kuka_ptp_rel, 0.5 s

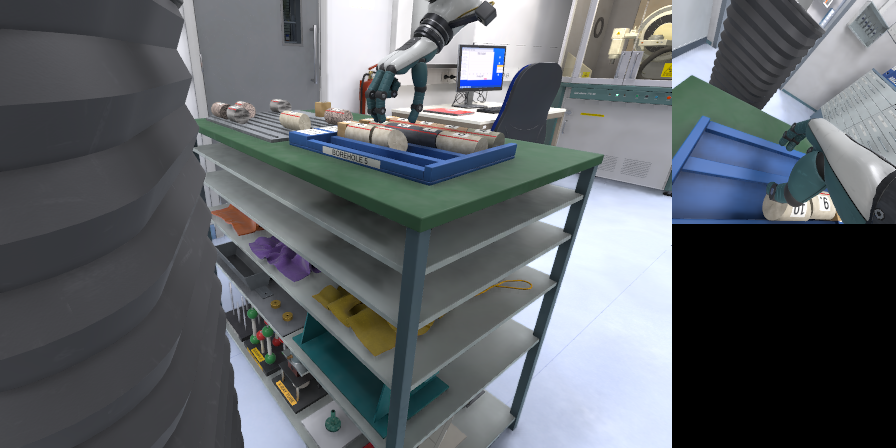R joints 6 63 82 102 -104 -103, 312 -480 970, -1 7 -100, -20 98 7, 56, tips 15 11 124, 24 83 125, 7 82 126, -10 41 66, -21 39 59. Torso joints 453. Base. Camera -345 -224 1060, 89 -19 -41, -21 -98 1

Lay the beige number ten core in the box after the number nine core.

PTP_REL {A1 -0.02, A2 0.01, A3 0.16, A4 0.01, A5 0.04, A6 0.14}
SET_base({forward -34.2, left -72.2, turn_left 10.19})
